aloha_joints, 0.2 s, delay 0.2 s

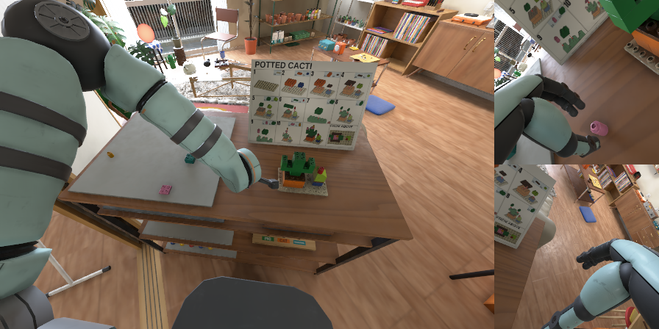R joints 112 97 -66 107 -132 124 -164, 448 -368 378, -8 3 -100, 90 -42 -8, 81, tips 13 -10 103, 18 89 104, 3 90 105. L joints 120 35 -121 120 74 -72 151, 452 53 46, 0 1 -100, -100 -10 0, 37, tips 12 -14 105, 20 -64 105, 6 -64 105. Torso joints 231. Base. Head 7 43. Camera 147 9 500, 62 9 -78, 12 -99 -2
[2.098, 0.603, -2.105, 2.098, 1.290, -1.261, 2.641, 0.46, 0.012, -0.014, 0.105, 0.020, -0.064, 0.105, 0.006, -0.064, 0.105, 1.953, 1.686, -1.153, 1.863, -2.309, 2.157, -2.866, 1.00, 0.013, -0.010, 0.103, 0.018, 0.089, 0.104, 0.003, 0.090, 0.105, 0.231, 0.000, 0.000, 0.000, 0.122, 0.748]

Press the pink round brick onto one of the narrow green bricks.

[2.037, 0.565, -2.117, 2.067, 1.236, -1.276, 2.682, 0.25, 0.014, -0.030, 0.102, 0.019, -0.055, 0.105, 0.006, -0.057, 0.104, 1.953, 1.686, -1.153, 1.863, -2.309, 2.157, -2.866, 1.00, 0.013, -0.010, 0.103, 0.018, 0.089, 0.104, 0.003, 0.090, 0.105, 0.231, 0.000, 0.000, 0.000, 0.123, 0.748]
